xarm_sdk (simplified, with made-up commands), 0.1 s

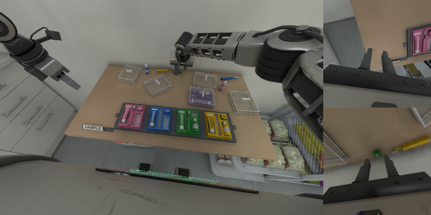R 651 -36 40, 50 -3 -87, 6 100 0, 36. L 368 378 137, 16 -7 -98, -42 -91 0, 26. Base. Head 7 56. Camera 110 8 429, 55 7 -83, 12 -99 0
right.set_servo_cartesian([651.1, -35.6, 40.5, -179.8, 29.9, 176.9])
right.set_gripper_position(282)
left.set_servo_cartesian([367.8, 378.4, 136.7, -179.9, -10.0, -25.1])
left.set_gripper_position(199)
base.move(0.0, 0.0, 0.0)
head.move(6.8, 56.4)

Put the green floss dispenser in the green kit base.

right.set_servo_cartesian([657.1, -34.9, 29.5, -179.8, 29.9, 176.9])
base.move(-0.1, 0.0, 0.0)
